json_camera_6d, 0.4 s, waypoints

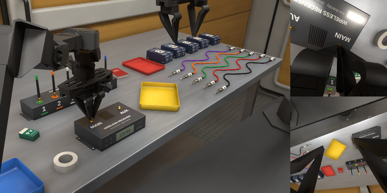R 94 -150 708, 4 89 46, -74 33 -58, 66. L -142 47 755, -3 90 44, -56 35 -75, 8. Camera 1305, 5 -89 -46
{"right": {"position": [0.094, -0.150, 0.708], "rotation": [0.673, 0.321, -0.666, -0.739, 0.335, -0.585], "gripper": 0.066}, "left": {"position": [-0.142, 0.047, 0.755], "rotation": [0.825, 0.272, -0.495, -0.564, 0.351, -0.747], "gripper": 0.008}}

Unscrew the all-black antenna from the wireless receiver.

{"right": {"position": [0.094, -0.150, 0.708], "rotation": [0.673, 0.322, -0.666, -0.739, 0.336, -0.584], "gripper": 0.066}, "left": {"position": [-0.143, 0.048, 0.753], "rotation": [0.984, -0.047, 0.169, 0.173, 0.431, -0.886], "gripper": 0.000}}
